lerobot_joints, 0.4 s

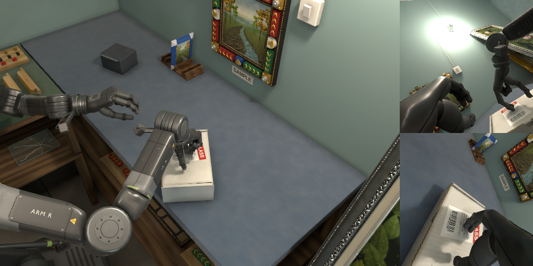R joints 61 32 -55 82 60 -72 -15, 575 -164 98, 4 -21 -98, 63 76 -14, 58, tips 15 11 124, 23 85 125, 7 83 125, -10 40 66, -21 39 59. L joints 26 27 -50 124 -25 -43 55, 479 4 198, 74 -36 -58, -52 26 -82, 20, tips 15 -29 124, 24 -64 125, 6 -64 125, -10 -40 66, -21 -39 60. Torso joints 304. Base. Camera 250 -824 928, 35 62 -70, 87 -49 0
{"right_j1.pos": 61.2, "right_j2.pos": 32.4, "right_j3.pos": -54.5, "right_j4.pos": 82.5, "right_j5.pos": 59.9, "right_j6.pos": -72.3, "right_j7.pos": -15.2, "right_grip.pos": 60, "right_thumb_x.pos": 15.2, "right_thumb_y.pos": 11.0, "right_thumb_z.pos": 124.4, "right_index_x.pos": 23.1, "right_index_y.pos": 84.7, "right_index_z.pos": 125.3, "right_middle_x.pos": 6.5, "right_middle_y.pos": 83.0, "right_middle_z.pos": 125.2, "right_ring_x.pos": -9.6, "right_ring_y.pos": 39.8, "right_ring_z.pos": 66.2, "right_little_x.pos": -21.3, "right_little_y.pos": 39.4, "right_little_z.pos": 59.2, "left_j1.pos": 25.8, "left_j2.pos": 27.5, "left_j3.pos": -49.9, "left_j4.pos": 124.1, "left_j5.pos": -25.1, "left_j6.pos": -42.7, "left_j7.pos": 55.5, "left_grip.pos": 21, "left_thumb_x.pos": 15.0, "left_thumb_y.pos": -28.9, "left_thumb_z.pos": 123.9, "left_index_x.pos": 23.6, "left_index_y.pos": -64.2, "left_index_z.pos": 125.0, "left_middle_x.pos": 6.2, "left_middle_y.pos": -63.8, "left_middle_z.pos": 124.8, "left_ring_x.pos": -9.6, "left_ring_y.pos": -40.0, "left_ring_z.pos": 66.1, "left_little_x.pos": -21.4, "left_little_y.pos": -39.0, "left_little_z.pos": 59.9, "t1.pos": 304.4, "forward.pos": 0.0, "left.pos": 0.0, "turn_left.pos": 0.0}

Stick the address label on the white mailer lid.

{"right_j1.pos": 60.2, "right_j2.pos": 35.2, "right_j3.pos": -55.5, "right_j4.pos": 83.4, "right_j5.pos": 61.0, "right_j6.pos": -71.0, "right_j7.pos": -16.2, "right_grip.pos": 59, "right_thumb_x.pos": 15.3, "right_thumb_y.pos": 10.4, "right_thumb_z.pos": 124.4, "right_index_x.pos": 24.2, "right_index_y.pos": 82.4, "right_index_z.pos": 125.2, "right_middle_x.pos": 6.5, "right_middle_y.pos": 83.2, "right_middle_z.pos": 125.3, "right_ring_x.pos": -10.5, "right_ring_y.pos": 39.9, "right_ring_z.pos": 66.3, "right_little_x.pos": -21.0, "right_little_y.pos": 39.6, "right_little_z.pos": 59.0, "left_j1.pos": 25.9, "left_j2.pos": 27.4, "left_j3.pos": -49.9, "left_j4.pos": 123.9, "left_j5.pos": -25.0, "left_j6.pos": -42.7, "left_j7.pos": 55.5, "left_grip.pos": 21, "left_thumb_x.pos": 14.8, "left_thumb_y.pos": -28.9, "left_thumb_z.pos": 123.9, "left_index_x.pos": 23.6, "left_index_y.pos": -63.6, "left_index_z.pos": 125.0, "left_middle_x.pos": 6.2, "left_middle_y.pos": -63.9, "left_middle_z.pos": 124.8, "left_ring_x.pos": -9.7, "left_ring_y.pos": -40.0, "left_ring_z.pos": 66.2, "left_little_x.pos": -21.2, "left_little_y.pos": -39.0, "left_little_z.pos": 59.9, "t1.pos": 304.6, "forward.pos": 0.2, "left.pos": -0.1, "turn_left.pos": 0.0}
